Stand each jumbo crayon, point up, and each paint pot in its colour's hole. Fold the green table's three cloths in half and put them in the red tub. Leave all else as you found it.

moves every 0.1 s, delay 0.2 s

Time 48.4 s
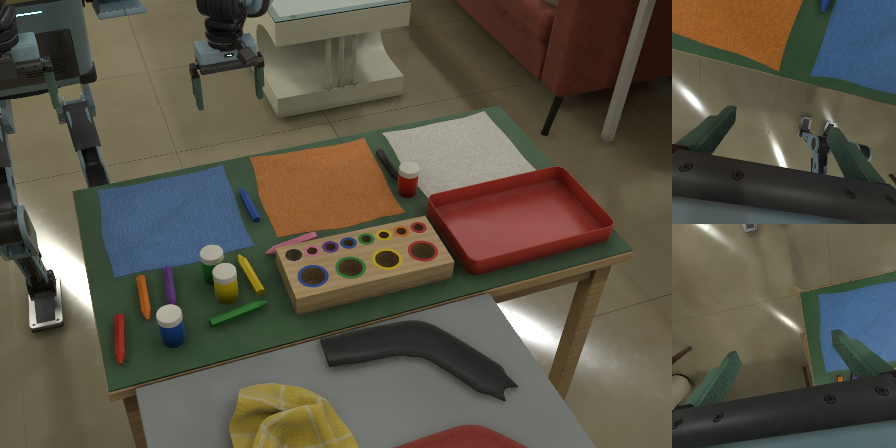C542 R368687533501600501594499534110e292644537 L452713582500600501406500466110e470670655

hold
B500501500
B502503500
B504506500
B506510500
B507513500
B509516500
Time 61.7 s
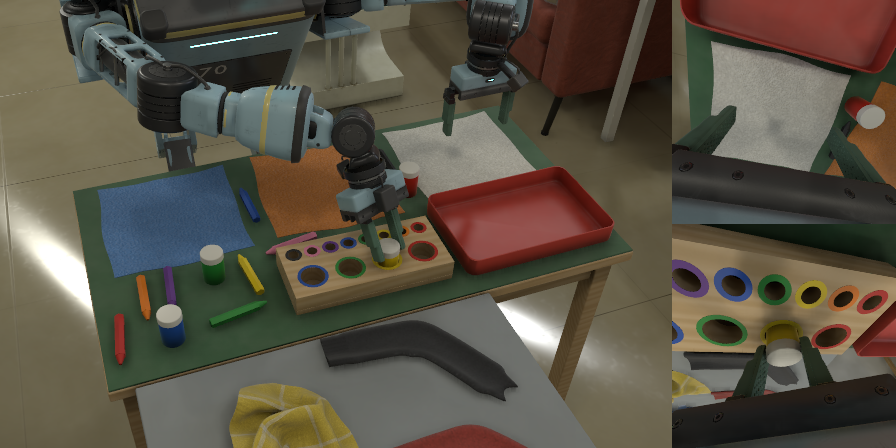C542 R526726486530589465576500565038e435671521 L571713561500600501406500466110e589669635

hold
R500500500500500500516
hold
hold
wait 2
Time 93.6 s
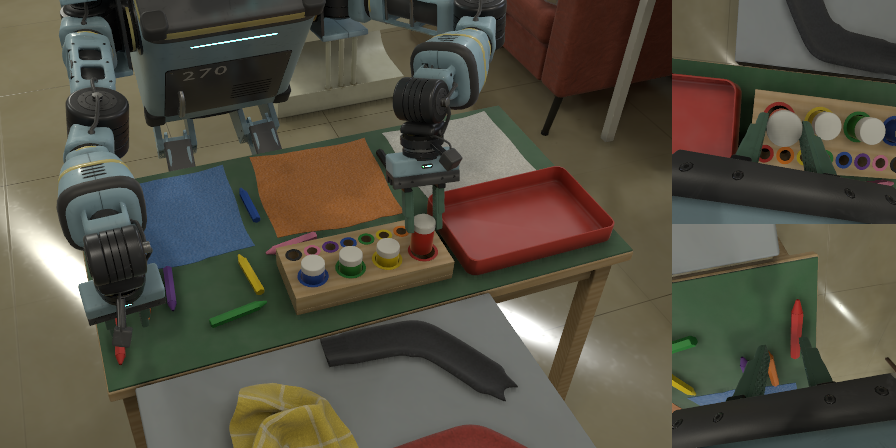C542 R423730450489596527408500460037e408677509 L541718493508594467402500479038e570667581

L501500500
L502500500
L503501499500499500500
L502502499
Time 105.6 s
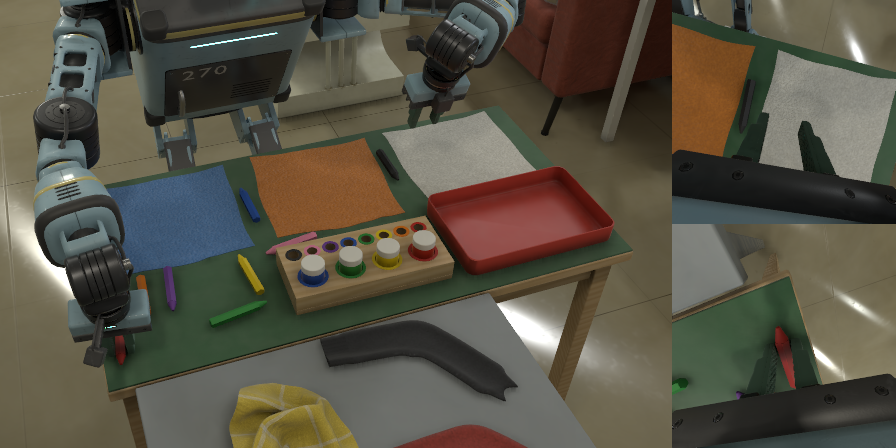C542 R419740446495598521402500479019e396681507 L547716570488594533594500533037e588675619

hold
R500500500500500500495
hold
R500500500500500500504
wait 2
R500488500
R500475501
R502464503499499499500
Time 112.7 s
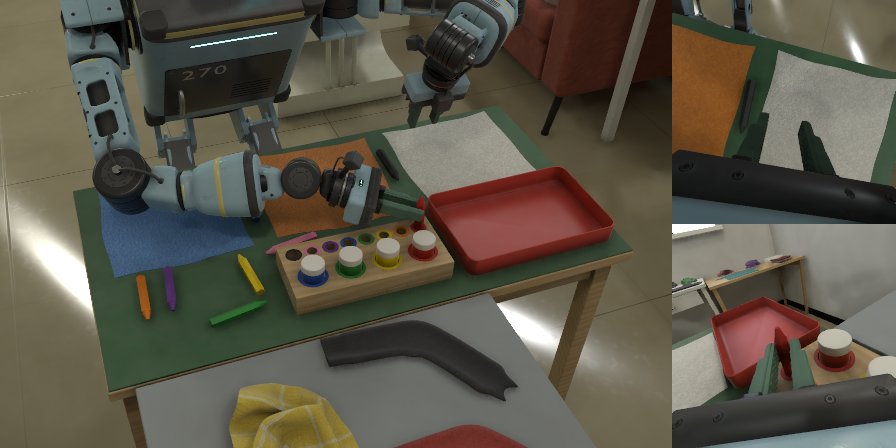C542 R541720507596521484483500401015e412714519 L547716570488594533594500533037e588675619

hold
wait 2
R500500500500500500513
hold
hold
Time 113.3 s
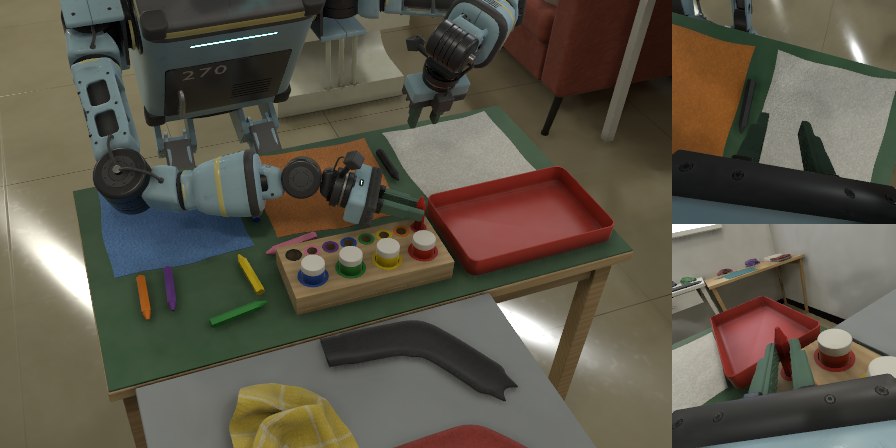C542 R542720507596522484483500401015e412714519 L547716570488594533594500533037e588675619

hold
hold
hold
hold
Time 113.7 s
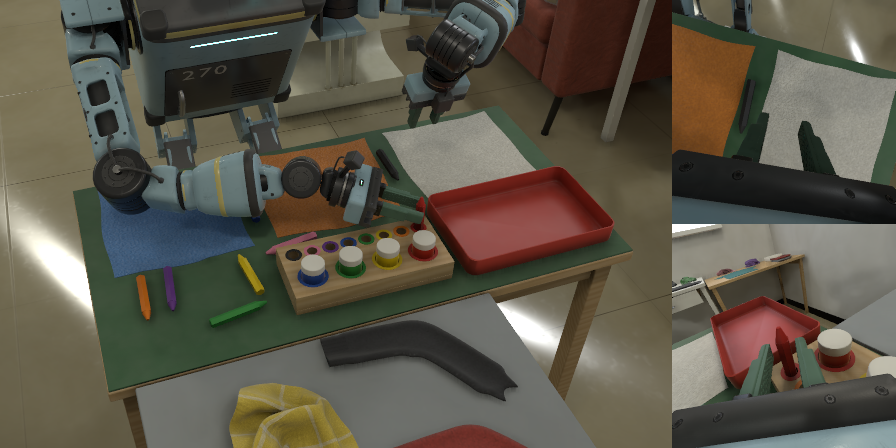C542 R542720507596522484483500401028e412714519 L547716570488594533594500533037e588675619

hold
R490495501
R479488503
R473479504e475492488
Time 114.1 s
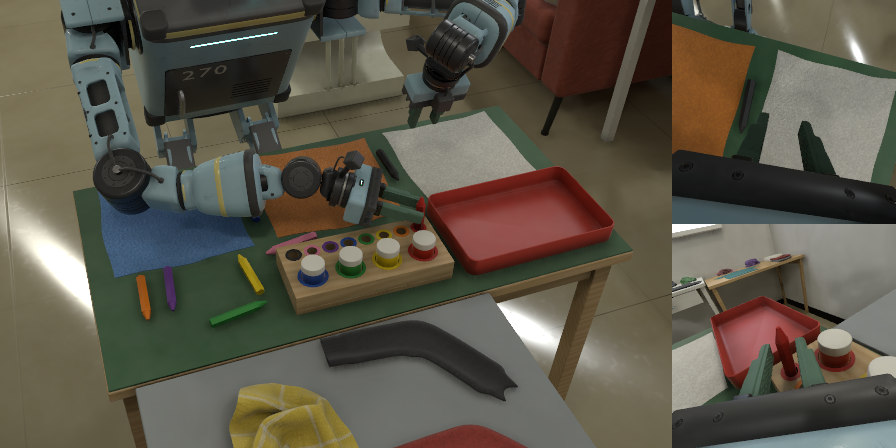C542 R541720507596522484483500401028e412714519 L547716570488594533594500533037e588675619

R471472503501500501503e474485486
R468476498504502505500e474482487
R466485492507505508500e474479488
R467497487509506510500
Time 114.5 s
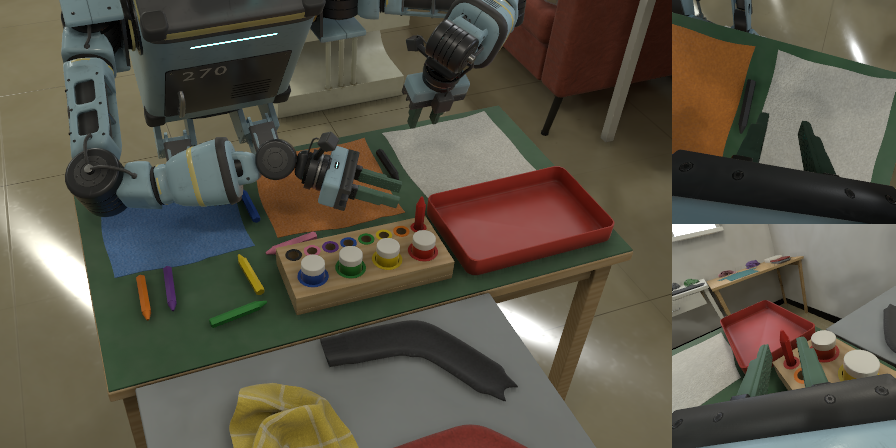C542 R529711508596523483483501402031e402711515 L547716570488594533594500533037e588675619

R469504485510507512500
R470507485510507512500
R471507486510507512500
R471507486510507512500e484483495
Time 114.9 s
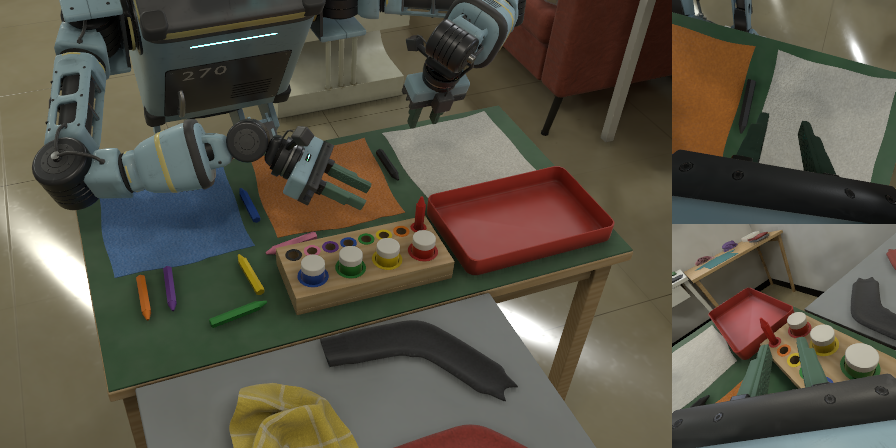C542 R515710503589541479472511405031e391703511 L547716570488594533594500533037e588675619

R470506486510507512500e484483496
R469506486510507512500e485484497
R469506486510507512500e487486498
R470507486510508512500e488487498
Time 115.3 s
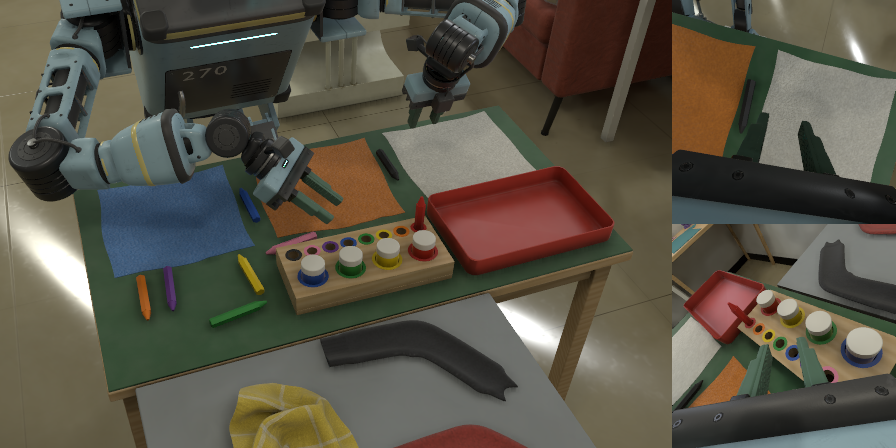C542 R501713497578559478459519411031e384697509 L547716570488594533594500533037e588675619

R470506486510508512500
R469507487510507512500
R469505487510507512500
R468506487510507512500
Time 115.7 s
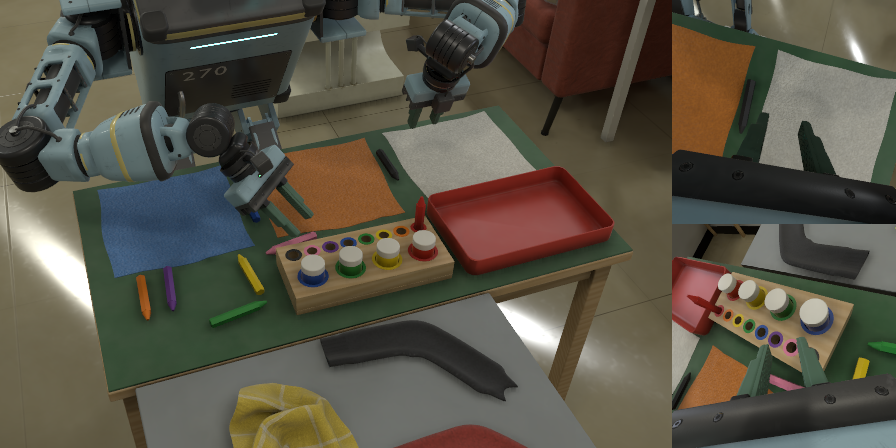C542 R488715491563575480446524419031e379691508 L547716570488594533594500533037e588676619

R469505487510507512500
R469506487510507512500
R469505488510507512500
R469505488510508512500
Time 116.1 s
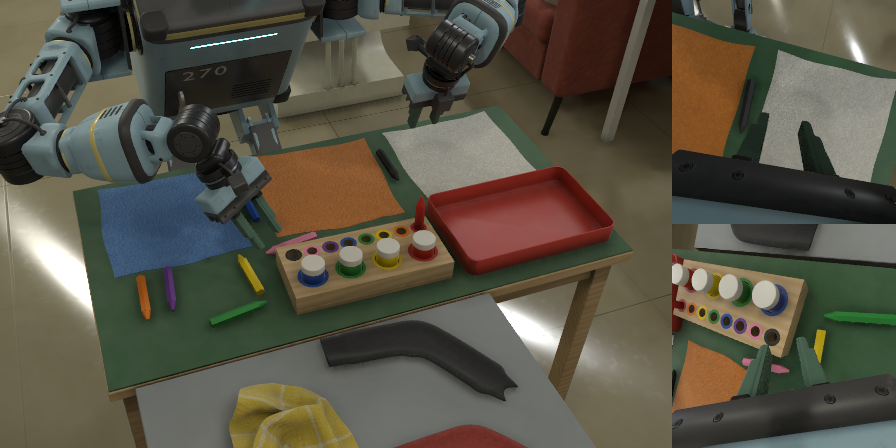C542 R474718486547587487434525430031e375687508 L547716570488594533594500533037e588675619

R469505488510508512500
R468505488510507512500
R468504488510507512500
R469504488510507512500
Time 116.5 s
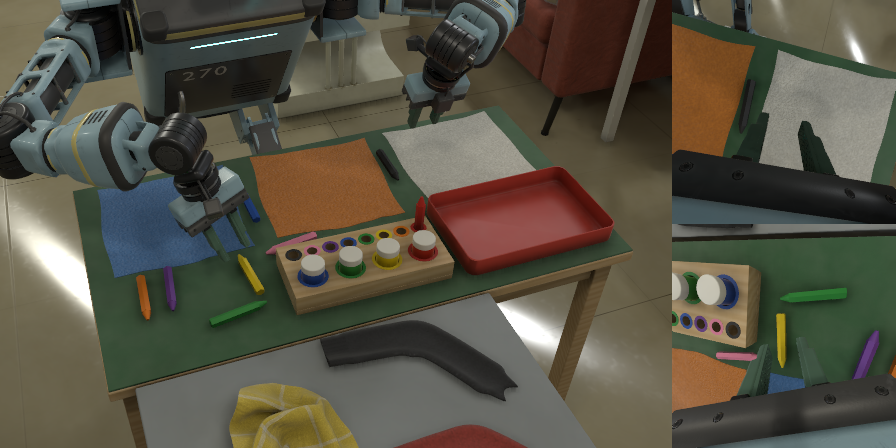C542 R460720481530595497422523442031e373684508 L547716570488594533594500533037e588675619

R469505488510507512503
R469504489510507512500e503492499
R469503489510508512500
R469503488510508512500
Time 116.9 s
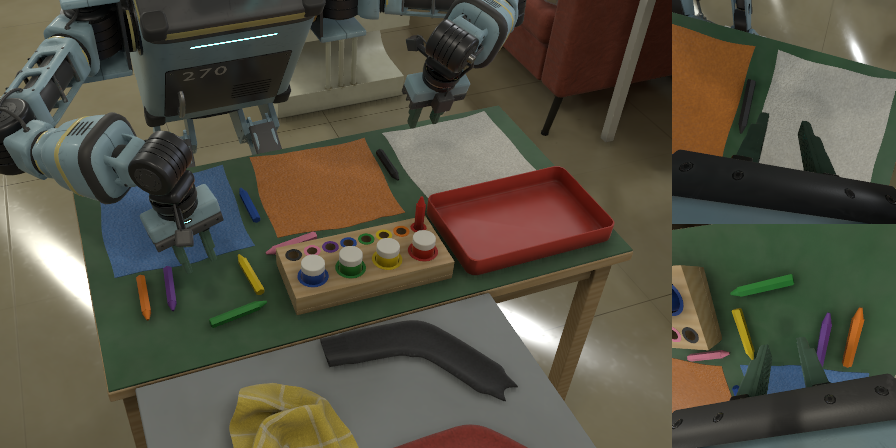C542 R446722476513599510413516453034e373682508 L547716570488594533594500533037e588675619

R470504489509507512500e507492499
R469507489510507512500e508487499
R470511489509506511500e509488499
R479519492506504508500e508496499
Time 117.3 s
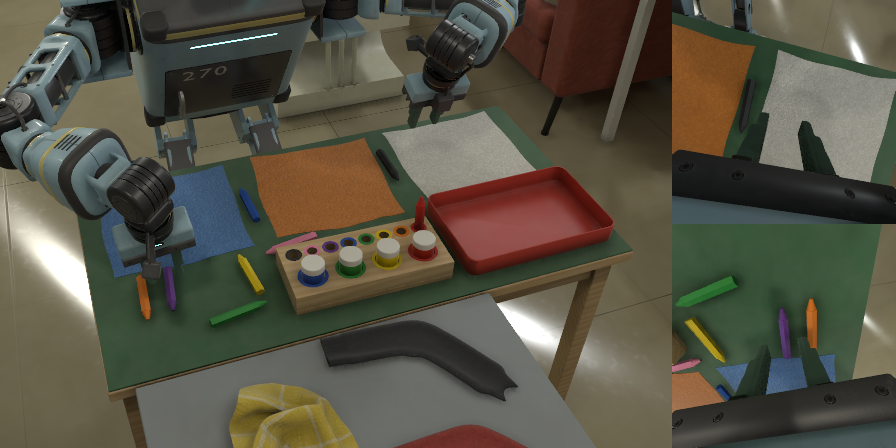C542 R433723471498597524406506466034e376679507 L547716570488594533594500533037e588675619

R490525496503502504500e506505499
R496525499
R499518500
R500509500
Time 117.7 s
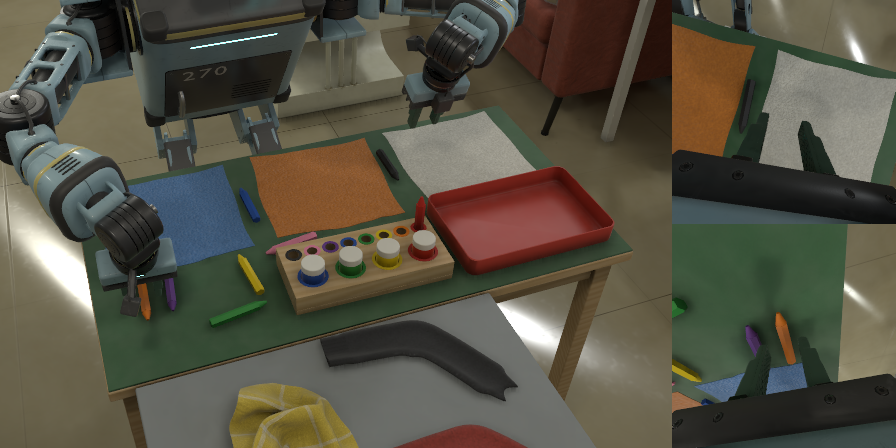C542 R425732468490594533404500471034e379677507 L547716570488594533594500533037e588675619

hold
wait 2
R500501501
R500503502500501500500
R499505502
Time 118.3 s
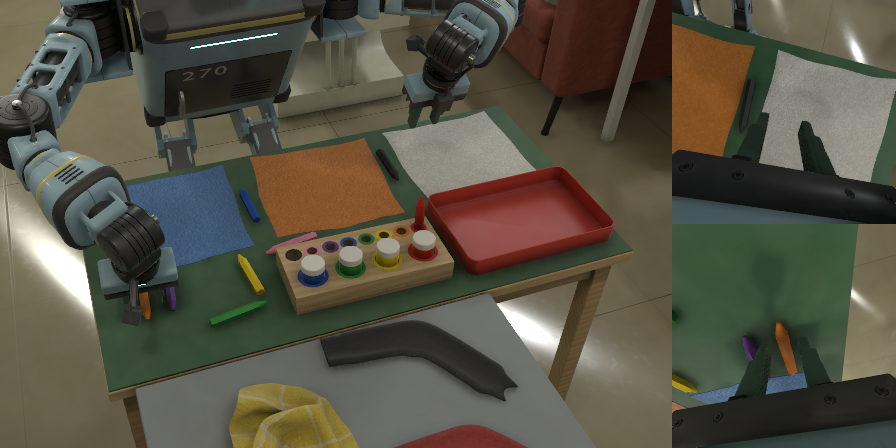C542 R425736468490594532404500471034e379679507 L547716570488594533594500533037e588675619

R499506501
R500505500
R500503500
R500502500
